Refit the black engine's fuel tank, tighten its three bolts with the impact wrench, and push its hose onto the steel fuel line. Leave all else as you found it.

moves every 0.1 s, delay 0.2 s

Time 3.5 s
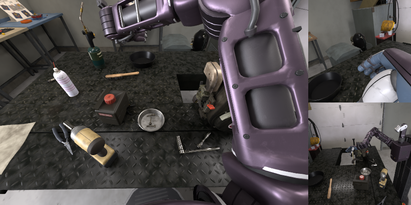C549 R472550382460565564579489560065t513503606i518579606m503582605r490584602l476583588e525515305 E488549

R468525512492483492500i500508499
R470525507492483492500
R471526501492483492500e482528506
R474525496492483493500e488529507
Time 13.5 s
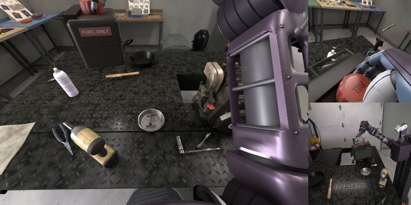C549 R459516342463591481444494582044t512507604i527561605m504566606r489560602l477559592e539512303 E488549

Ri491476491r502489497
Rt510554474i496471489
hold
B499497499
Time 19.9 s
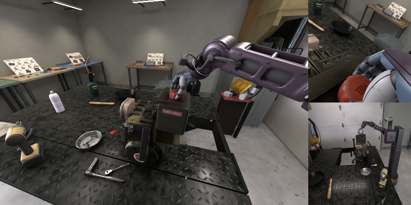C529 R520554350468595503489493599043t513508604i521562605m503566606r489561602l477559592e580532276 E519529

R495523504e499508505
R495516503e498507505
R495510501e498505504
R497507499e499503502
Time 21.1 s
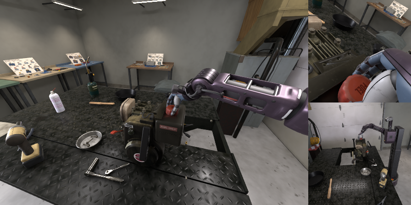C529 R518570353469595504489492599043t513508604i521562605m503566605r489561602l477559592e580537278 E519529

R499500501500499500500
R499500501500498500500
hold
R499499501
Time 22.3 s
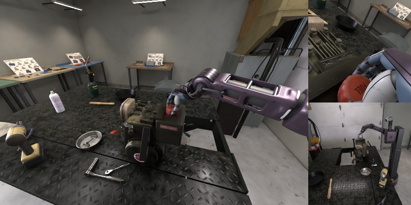C529 R518570353469595503485492599043t514508604i521562605m503566605r489560602l477559592e580539279 E519529

hold
R498499499
hold
hold
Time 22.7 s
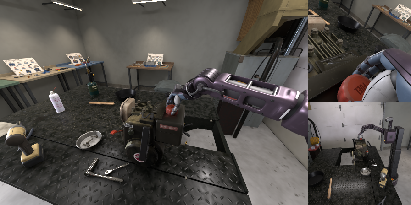C529 R518570354469595502483492598043t515508604i521562605m503565605r489560602l477559592e580539279 E519529

R498499498500499500500
R498499498500498500500
R498499497
R498499497499498500500
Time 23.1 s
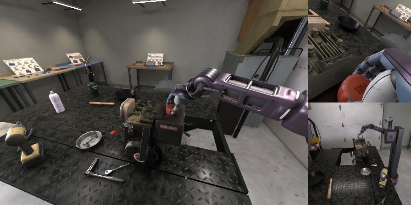C529 R518570353469595502483492598043t515508604i521562605m503566605r489560602l477559592e580539279 E519529

hold
hold
hold
hold
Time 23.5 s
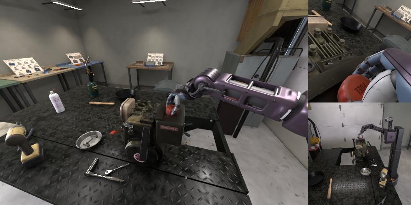C529 R518570353469595501480492598043t515508604i521562605m503566605r489560602l477559592e581540279 E519529

R498499500
R499499500
hold
R499499500
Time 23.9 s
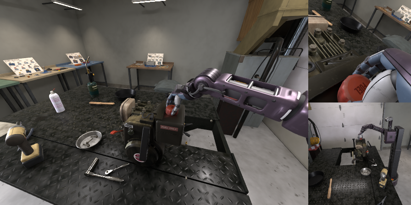C529 R518570353469595501480492598043t515508604i521562605m503565605r489560602l477559592e580540279 E519529

hold
hold
R499499500
hold
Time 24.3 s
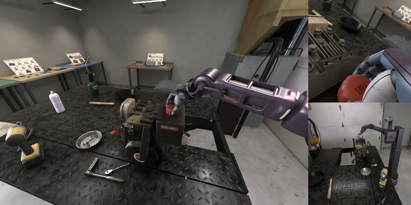C529 R518570353469595501480492598043t515508604i521562605m503565605r489560602l477559592e580540279 E519529

R499499501
hold
hold
hold
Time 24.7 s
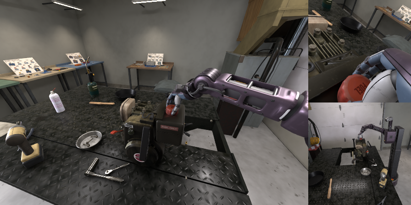C529 R518570354469595501480492598043t515508604i521562605m503565605r489560602l477559592e580540279 E519529

R500499500500501499500
hold
hold
Rt503555473m502480493
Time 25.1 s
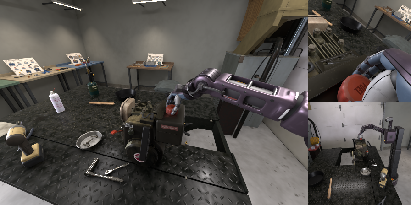C529 R518570354469595502480492598043t515508604i521562605m503565605r489560602l477559592e580540279 E519529

hold
hold
R499499498
hold
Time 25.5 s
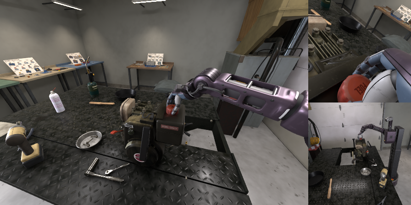C529 R519570354469595502481492598043t514508604i521562605m504566605r489560602l477559592e580540279 E519529

hold
R498499497500501500500
hold
hold
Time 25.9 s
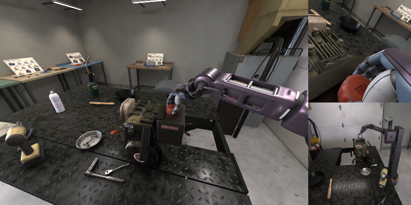C529 R519570354469595502481492598043t514508604i521562605m504566605r489561602l477559592e580539279 E519529

R498499498
hold
hold
R498499499500501500500
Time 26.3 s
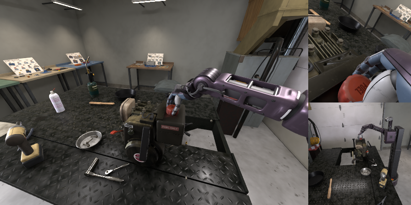C529 R519570353469595502482492598043t513508604i521562605m504566605r489561602l477559592e580539279 E519529

hold
R498499499500502500500
R498499500
hold
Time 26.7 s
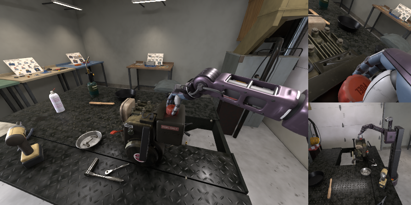C529 R518570353469595502483492598043t512508604i521562605m504566605r489561602l477559592e580539279 E519529

hold
R498499500500501500500
R498499500500502500500
Rt507555473
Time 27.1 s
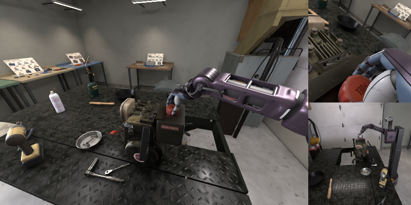C529 R518570353469595503484492598043t512508604i521562605m504566605r489561602l477559592e580539279 E519529

R498499500500502500500
hold
hold
hold
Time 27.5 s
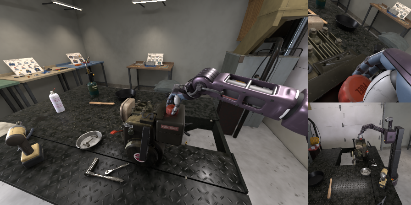C529 R518570354469595503486492599043t512508604i521562605m504566605r489561602l477559592e580538279 E519529

R498501499t503532493i496483495m501489497r501495499
Rt500499500i500499500m500499500r500499500
Rt500498500i500502500m500502500r500502500l500502500
Rt500497499i500504500m500504500r500504500l500505500
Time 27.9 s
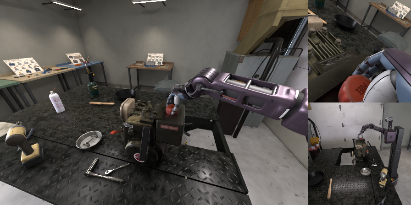C529 R518570354469595503487492599044t512508604i521562605m504566605r489561602l477559592e580538279 E519529

Rt501491499i499510500m500510500r501510500l500513500
Rt501488499i499518500m500516500r501515500l500516499
Rt501495500i497511500m500509500
Rt500502500i497504499m500500499r500506500
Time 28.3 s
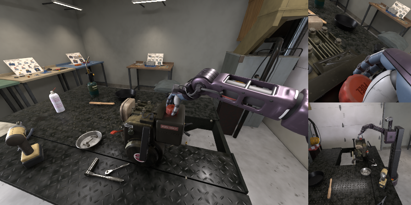C529 R518571354469595503487492599060t512500604i521570606m503574606r489569602l477569592e580538279 E519529

Rt500505501
Ri499499500m500497500
hold
Rt500501500
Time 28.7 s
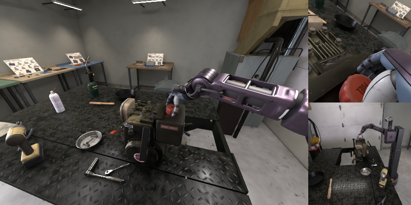C529 R518571354469595503487492599067t512499604i518578605m503578605r490578602l477577591e580538279 E519529

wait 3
R500489499
R501478499
R502467499
R502465499
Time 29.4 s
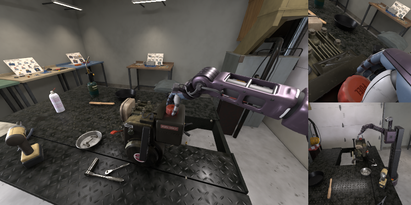C529 R518568354469595503487492599064t512501604i518577606m503577605r490578602l477577591e580538279 E519529

R502467499
R501475499500499500500
R499485499
R499494499
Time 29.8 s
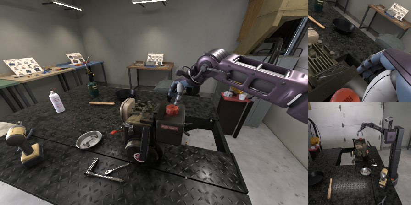C529 R520555354469595503486492599064t512501604i518577606m503577605r490578602l477577591e577533278 E519529

hold
hold
hold
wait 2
R499500500
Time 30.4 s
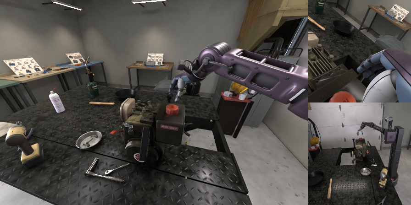C529 R520554353469595503486492599064t512501604i518577606m503577605r490578602l477577591e577532278 E519529

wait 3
Rm500499500
Rt500498500i499503500m500489497r500494499l500499501
Rt500493500i497508499m500470485r500475493l501487502
Rt500490500i496510499m501465469r501459474l505462492
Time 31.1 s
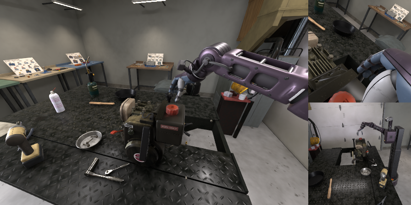C529 R520554354469595503486492599064t512501604i518578606m503576605r490578602l477577591e577532278 E519529

Rt500491499i496508498m502474462r502465461l506457470
Rr502483463l503474459
Rr500497479l500493470
Rr500500492l500501489
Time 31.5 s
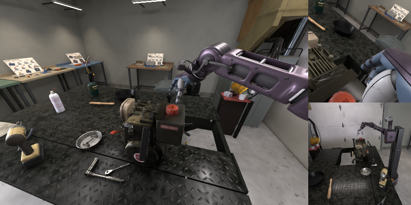C529 R520554354469595503486492599060t512490603i513588604m505538569r491534569l482533572e577532278 E519529

Rr500500498
Rl501500498
R499499500500501500500t500508501i500486502l500501498
R502497500500502500500t500512501i500482502
R504496501501503500500t500515501i500484501
R505495501501504500500t500512500i500488500
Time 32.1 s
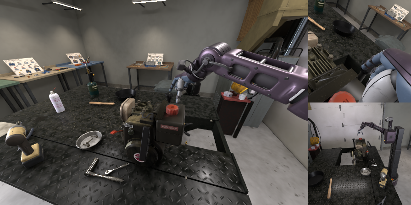C529 R520553354469595503487492599053t512494604i513581605m505537563r492534556l482533551e577532278 E519529

R504496500t500513500i500488500
R502497500500502500500t500512500i500488500
Rt500511500i500489500
Rt500509500i500494500
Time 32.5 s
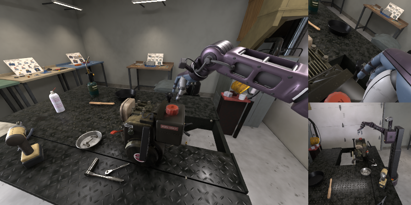C529 R522552354469595505491492599030t512508604i513565605m505537563r492534556l482533550e577532277 E519529

Rt500507500
Rt502515496i503482494m500500498r500500498l501500499
Rt500504500i500499500m500500499r500500499
Rt501516495i502484494m500500499r500500499 B499505503
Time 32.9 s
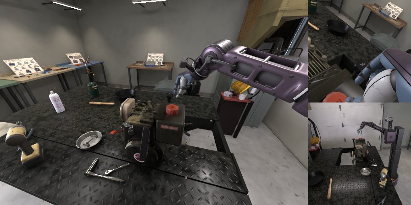C529 R523552355469595505491492599012t513521605i513555605m505537563r492534556l482533550e577531277 E519529

Rt499496501i498508502m500500501r500500501 B497515507
Rl500500501 B495526513
B493537518
Rt500497501 B490546523
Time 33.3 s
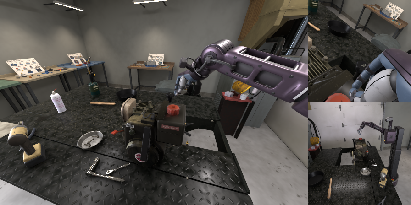C529 R522552355468595505491492599000t513532602i514544602m505537561r492534555l482533550e575531277 E519529

B488553526
B487558530
B487563532
B486566534
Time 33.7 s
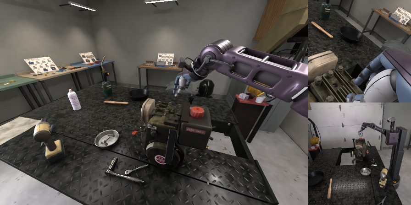C529 R522552355469595505491492599008t513524604i513554605m505537562r492534556l482533550e577531277 E519529

B485567534
B485567534
B486564532
B487559530
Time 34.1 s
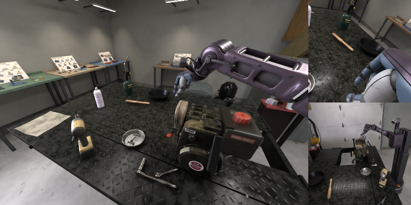C529 R522552354469595505491492599008t513524604i513554605m505537562r492534556l482533550e577531277 E519529

B488553527
B490546523
B493537519
B495527514
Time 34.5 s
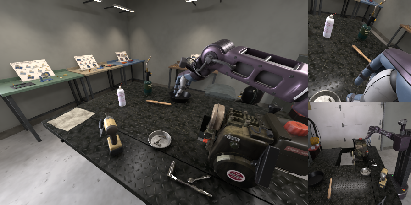C529 R523552354469595505491492599008t513524604i513554605m505537562r492534556l482533550e576531278 E519529

B497517509
hold
hold
hold
